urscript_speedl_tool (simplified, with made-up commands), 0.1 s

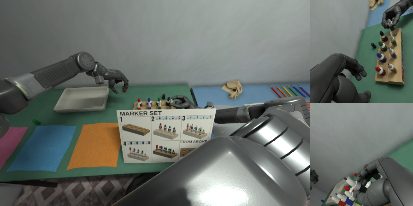R 99 555 437, -100 -1 -5, -5 -1 100, 14, tips 15 32 124, 24 61 125, 6 60 125, -10 43 56, -22 42 51. L -182 454 445, 0 100 0, -79 0 -62, 30, tips 15 -24 124, 24 -70 126, 7 -69 126, -10 -40 66, -21 -39 59. Base. Head -30 52. Camera 678, 0 79 61, 100 0 0

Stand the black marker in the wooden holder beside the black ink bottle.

right: speedl(in_tool([0.000, 0.000, 0.000, 0.00, 0.00, 0.00]), a=5)
right: rq_move(255)
right: set_thumb([-0.010, -0.070, 0.020])
right: set_index([0.010, 0.030, 0.010])
right: set_middle([0.000, 0.030, 0.010])
right: set_ring([0.000, 0.000, 0.000])
right: set_little([0.000, 0.000, 0.000])
left: speedl(in_tool([0.000, 0.000, 0.000, 0.00, 0.00, 0.00]), a=5)
left: rq_move(174)
left: set_thumb([0.000, 0.000, 0.000])
left: set_index([0.000, 0.000, 0.000])
left: set_middle([0.000, 0.000, 0.000])
left: set_ring([0.000, 0.000, 0.000])
left: set_little([0.000, 0.000, 0.000])
set_base([0.000, 0.000, 0.00])
set_head([0.00, 0.00])
